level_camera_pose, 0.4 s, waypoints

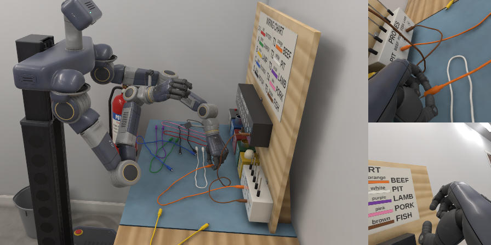R 56 403 1164, 99 15 -3, 9 -73 -68, 12, tips 18 28 107, 18 66 108, 6 43 75, -10 40 66, -22 39 60. L 166 748 1208, 0 100 0, -40 0 92, 0, tips 17 -36 105, 19 -56 107, 7 -45 63, -10 -41 57, -21 -42 51. Base. Camera 786, 3 41 91, 100 -7 0
R514601541599515497509427432012t500500500i500500500m500500500r500500500l500500500 L542687552500600500460500592000t500500500i500500500m500500500r500500500l500500500 B500500500

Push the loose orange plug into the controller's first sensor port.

R514613543597522498515428432011m500500501 L536668555500600501462500592000t502486492i503515490m500500501r499499499
